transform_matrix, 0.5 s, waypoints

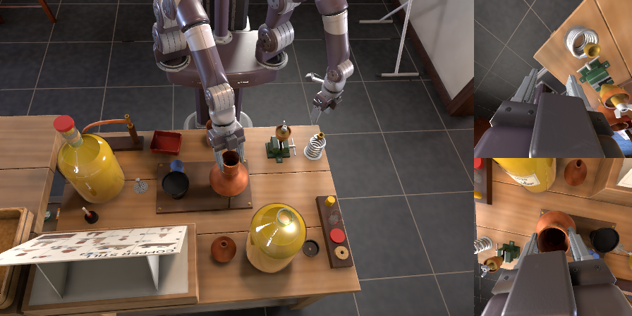R 536 -8 937, 34 14 -93, 35 -94 -1, 58. L 295 352 843, 0 -1 -100, 58 -81 0, 60. Base. Camera 1039 -84 1813, -50 9 -86, 9 99 6
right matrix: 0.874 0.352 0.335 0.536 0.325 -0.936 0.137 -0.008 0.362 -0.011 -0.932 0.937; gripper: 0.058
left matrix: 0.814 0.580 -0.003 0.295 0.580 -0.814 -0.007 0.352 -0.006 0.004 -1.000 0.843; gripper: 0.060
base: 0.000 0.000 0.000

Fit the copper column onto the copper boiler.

right matrix: 0.872 0.352 0.339 0.537 0.326 -0.936 0.133 -0.009 0.364 -0.006 -0.931 0.933; gripper: 0.048
left matrix: 0.814 0.580 -0.004 0.296 0.580 -0.814 -0.007 0.352 -0.007 0.004 -1.000 0.843
